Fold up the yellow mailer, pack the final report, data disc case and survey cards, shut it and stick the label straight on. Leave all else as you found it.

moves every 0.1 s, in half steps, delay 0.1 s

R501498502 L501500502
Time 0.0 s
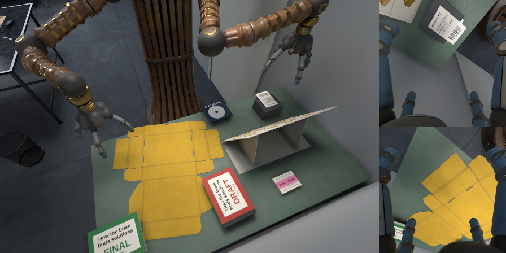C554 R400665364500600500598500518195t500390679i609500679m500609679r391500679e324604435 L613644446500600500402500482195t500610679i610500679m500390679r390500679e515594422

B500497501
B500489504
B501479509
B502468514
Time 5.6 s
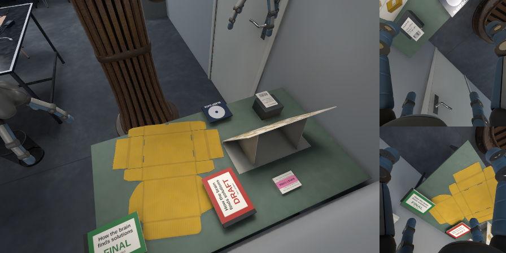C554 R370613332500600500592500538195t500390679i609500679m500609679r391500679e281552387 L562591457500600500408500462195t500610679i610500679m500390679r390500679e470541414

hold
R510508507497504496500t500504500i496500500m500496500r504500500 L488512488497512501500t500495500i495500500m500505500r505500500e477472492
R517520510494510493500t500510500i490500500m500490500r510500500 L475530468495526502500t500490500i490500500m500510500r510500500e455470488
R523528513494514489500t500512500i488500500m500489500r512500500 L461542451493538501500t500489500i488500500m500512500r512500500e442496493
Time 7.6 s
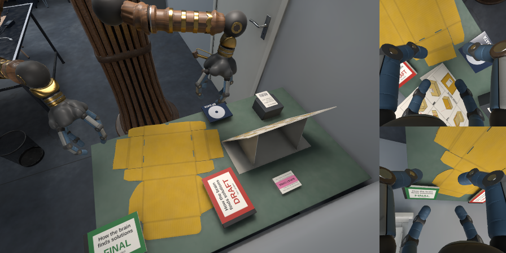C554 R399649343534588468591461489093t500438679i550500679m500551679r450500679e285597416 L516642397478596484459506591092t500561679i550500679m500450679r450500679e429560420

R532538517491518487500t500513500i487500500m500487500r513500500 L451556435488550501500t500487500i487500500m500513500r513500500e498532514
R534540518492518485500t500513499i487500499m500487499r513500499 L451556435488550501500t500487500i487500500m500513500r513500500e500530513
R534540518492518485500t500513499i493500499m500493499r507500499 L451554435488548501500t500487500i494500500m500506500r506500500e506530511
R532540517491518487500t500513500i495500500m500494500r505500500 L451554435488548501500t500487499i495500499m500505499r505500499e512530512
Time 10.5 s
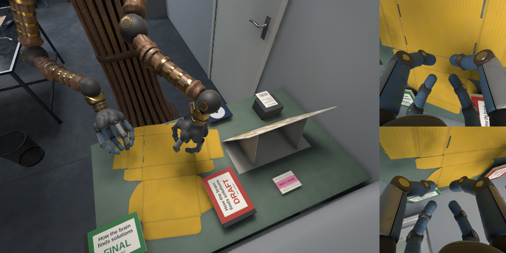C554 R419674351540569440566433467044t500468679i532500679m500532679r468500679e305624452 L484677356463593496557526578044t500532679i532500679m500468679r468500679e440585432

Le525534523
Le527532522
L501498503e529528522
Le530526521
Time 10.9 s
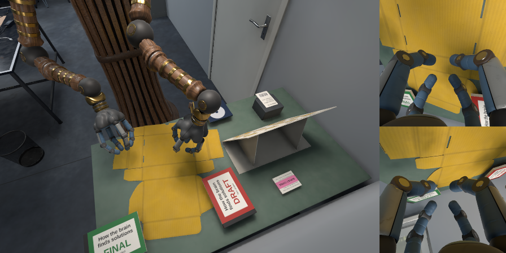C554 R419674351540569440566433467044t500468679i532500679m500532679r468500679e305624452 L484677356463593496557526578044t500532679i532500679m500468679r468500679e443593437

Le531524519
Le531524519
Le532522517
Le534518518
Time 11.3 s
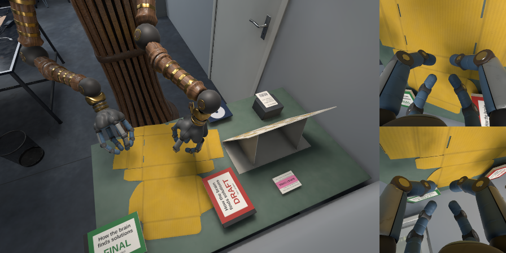C554 R419674351540569440566433467044t500468679i532500679m500532679r468500679e305624452 L484677356463593496557526578044t500532679i532500679m500468679r468500679e449600442

Le534516516
Le534514516
Le533514515
R501498503 Le533510513
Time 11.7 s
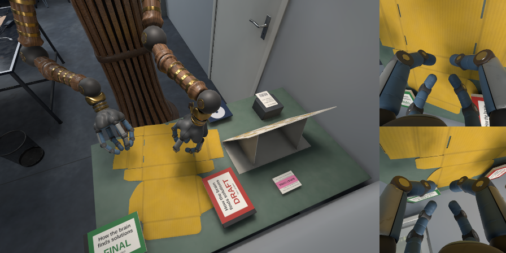C554 R419674351540569440566433467044t500468679i532500679m500532679r468500679e305624452 L484677356463593496557526578044t500532679i532500679m500468679r468500679e455604447

Le533510513
Le534508512
Le533506511
hold
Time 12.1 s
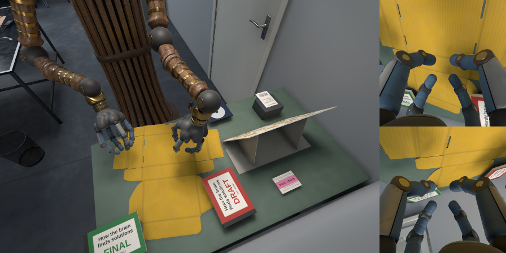C554 R419674351540569440566433467044t500468679i532500679m500532679r468500679e305624452 L484677356463593496557526578044t500532679i532500679m500468679r468500679e461607451

hold
hold
hold
Re491490476
Re477480454
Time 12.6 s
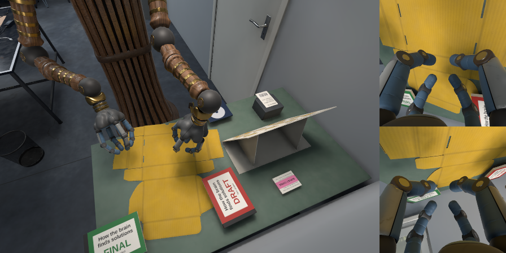C554 R419674351540569440566433467044t500468679i532500679m500532679r468500679e305624452 L484677356463593496557527578044t500532679i532500679m500468679r468500679e463608452

Re475474444
Re476472442
Re476468442
Re479468442
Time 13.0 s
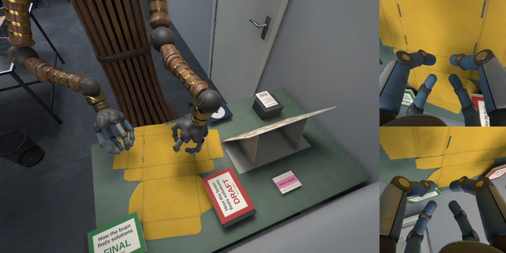C554 R419674351540569440566433467044t500468679i532500679m500532679r468500679e299619442 L484677356463593496557527578044t500532679i532500679m500468679r468500679e463608452

Re481466441
Re487464439
Re489460439
Re491458439
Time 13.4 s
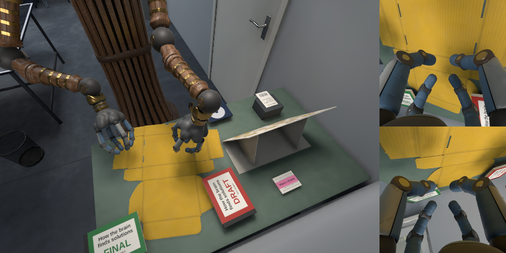C554 R419674351540569440566433467044t500468679i532500679m500532679r468500679e294612430 L484677356463593496557527578044t500532679i532500679m500468679r468500679e463608452

Re494464446
hold
hold
hold
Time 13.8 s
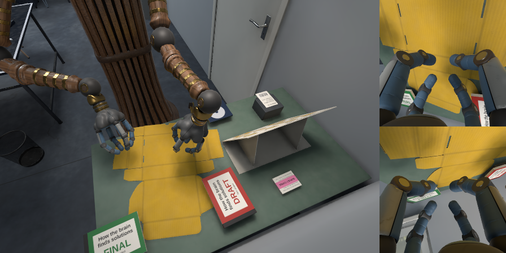C554 R419674351540569440566433467044t500468679i532500679m500532679r468500679e292605421 L484677355463593496557527578044t500532679i532500679m500468679r468500679e463608452

R511502525 L483516503
R523506550 L464534501
R532510572 L453552500
R536514583 L455560501
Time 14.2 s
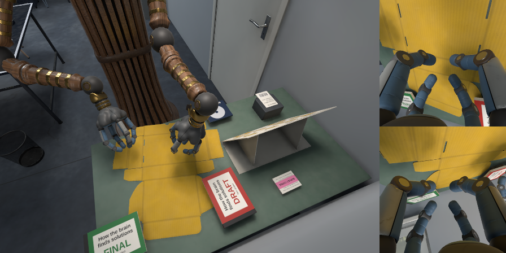C554 R421675356540569440566433467044t500468679i532500679m500532679r468500679e293607423 L480681355463593496557527578044t500532679i532500679m500468679r468500679e462609453

R540516589 L468568503
R542514590 L486564502
R541514592 L497552501
R541516592 L502540501
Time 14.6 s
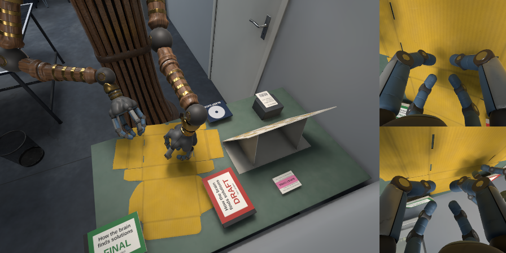C554 R429678374540569440566433467044t500468679i532500679m500532679r468500679e299614430 L473695355462593496557526578044t500532679i532500679m500468679r468500679e461609453

R541516592 L501530503
R541516592 L498524504
R541518592 L498520504
R539524587 L498522504t500503502
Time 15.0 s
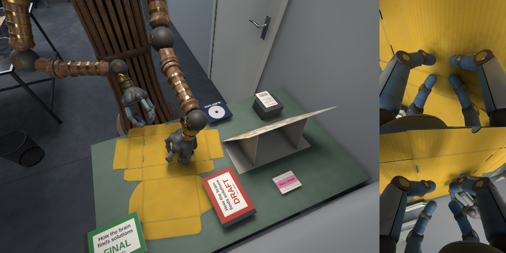C554 R438681394540569440566433467044t500468679i532500679m500532679r468500679e307620437 L473702355463593496557526578041t500529677i532500679m500468679r470499678e463607451

R532536568e542514500 L498522504
R523546546e535506487 L496520503t500506504r497503502
R512546521 Lt500508505r496504503
R504538506 Lt500510505r495504503
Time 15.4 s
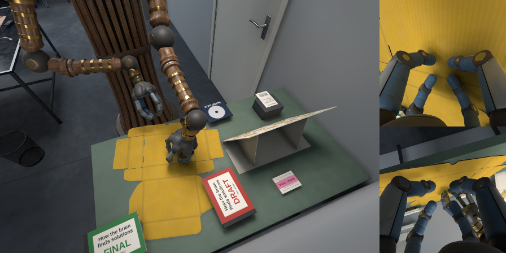C554 R445689409540569440566433467044t500468679i532500679m500532679r468500679e316623439 L474702355464593496557526578038t500526676i532500679m500468679r471497677e463607451

R497522501 Lt500511506r494504504
Lt500512506r493505504
Lt500513506r492505504
Lt500513506
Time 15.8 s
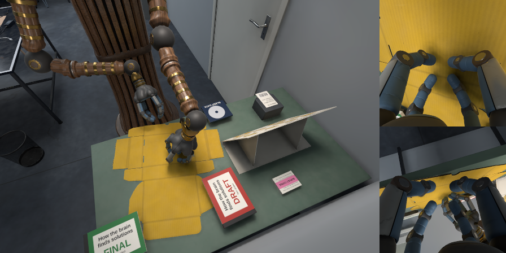C554 R445694410540569440566433467044t500468679i532500679m500532679r468500679e317624439 L474702355464593496557525578039t500527677i532500679m500468679r472499678e463606450

Lt500514506r491504503
Lt500514506r490504503
Lt500515506r489504503
R501500498 Lt500516506r489504504
Lr489504504
Lt500517507r488503504
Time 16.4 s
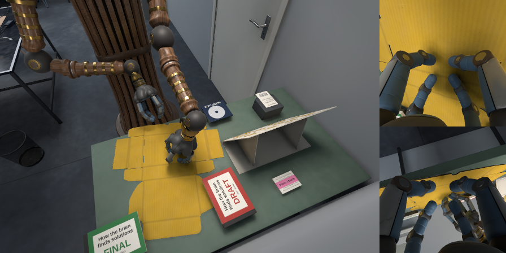C554 R445694410540569440566433467044t500468679i532500679m500532679r468500679e317624439 L474702354464593496557525578040t500528677i532500679m500468679r471501678e463606450

Lt500517507
Lt500518507
R503514499 Lr488502505
R503542495 L498526510t500518507r488501505
R504556491 L498528510t500519507r487501505
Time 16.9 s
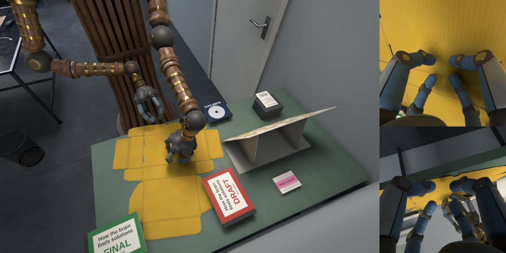C554 R446697409540569440566433467044t500468679i532500679m500532679r468500679e317624439 L474702354464593496557525578041t500530678i532500679m500468679r470502678e463606450

R503548488
R502528486 Lr487500505
R502510481 Lr486500505
R501494483
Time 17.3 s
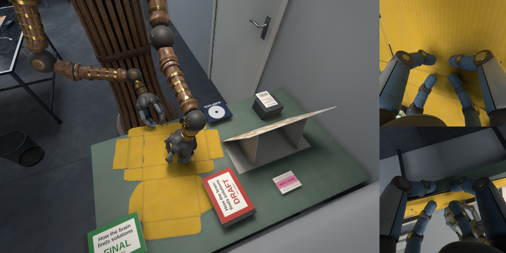C554 R446705407540569440566433467044t500468679i532499679m500532679r468500679e320625441 L474702354464593496557525578041t500529678i532500679m500468679r470501678e463606450

R500482485
R501474489i497504500 Lr485500505
R502468492
R501468487t500502499i496505499e496500503 Lt500520507r485499506
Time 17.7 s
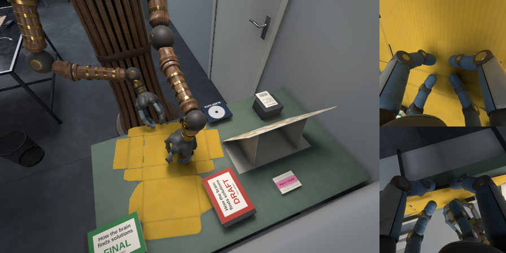C554 R446702405540570441567433467047t500465680i534498680m500532679r468500679e319624439 L474702354464593496557525578041t500529678i532500679m500468679r470501678e463606450

R504472478t500505498i499501499 Lr484499506
R503474470t500508497
R501476465t500513496 Lr484498506
R501474461t500516495 Lr483498506
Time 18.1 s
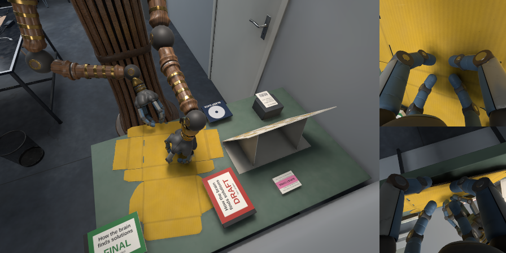C554 R447696402540570441566433465052t500460681i531501678m500532679r468500679e318624439 L474702354464593495557526578041t500529678i532500679m500468679r469501678e463606450

R505466465t500510496m500499499r502500499
R506462459t500510496i495499499m500493497r507500497 Lt500521507
R507468448t500512495i490498497m500488495r512500495
R508476440t500514494i487497495m500486494r514500494 Lr484500506
